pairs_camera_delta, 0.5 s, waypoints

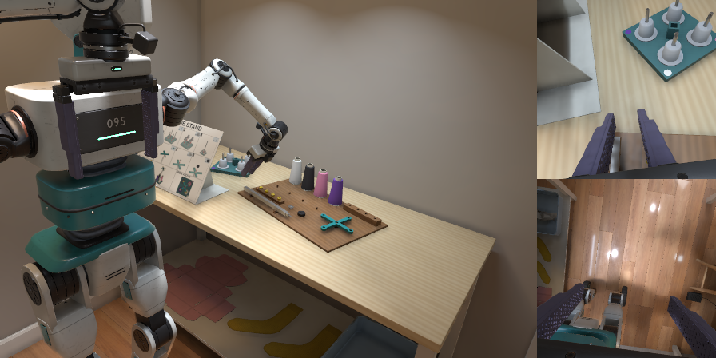R -256 -33 661, -6 92 39, -62 27 -74, 128. L -86 -30 1635, -47 57 67, 67 -26 69, 34. Base. Camera 701, 6 -92 -39

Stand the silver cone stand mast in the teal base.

R: position x=+0 y=+0 z=+0 rotation rx=+0.1 ry=+0.0 rz=+0.0 | L: position x=+60 y=+69 z=-89 rotation rx=+2.1 ry=+7.3 rz=+7.2
